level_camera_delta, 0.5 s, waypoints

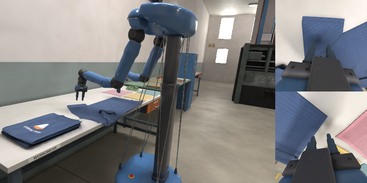R -184 392 1823, 1 100 0, -33 0 94, 36. L -464 384 1392, -16 98 10, 90 10 43, 36. Base. Camera 1266, 1 20 98, 100 -7 0

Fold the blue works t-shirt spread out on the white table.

R478513495500504500500 L469521523487567498500 B500500500
